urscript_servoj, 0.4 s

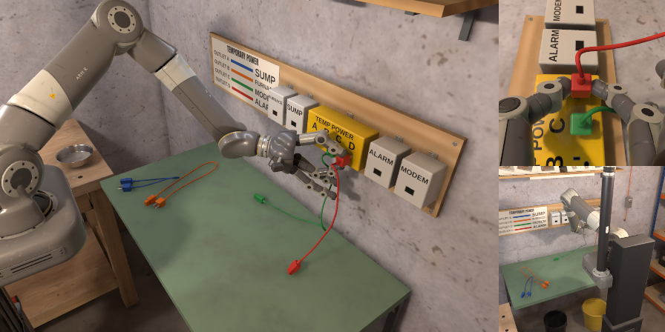R joints -32 58 -36 105 -127 59 -24, 764 -180 360, 65 -76 -5, -2 4 -100, 19, tips 0 -23 175, 30 94 176, 0 19 178, -30 94 176. Torso joints 985. Camera 150 -733 887, 44 70 -57, 84 -54 -1
servoj([-0.5630, 1.0054, -0.6354, 1.8322, -2.2099, 1.0356, -0.4139])
rq_move(223)
set_thumb([0.000, -0.023, 0.175])
set_index([0.030, 0.094, 0.176])
set_middle([0.000, 0.019, 0.178])
set_ring([-0.030, 0.094, 0.176])
set_torso([0.985])

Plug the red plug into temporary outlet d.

servoj([-0.5501, 1.0176, -0.6320, 1.7928, -2.1931, 1.0233, -0.4348])
rq_move(250)
set_thumb([0.000, 0.001, 0.164])
set_index([0.030, 0.095, 0.176])
set_middle([0.000, -0.019, 0.158])
set_ring([-0.030, 0.095, 0.176])
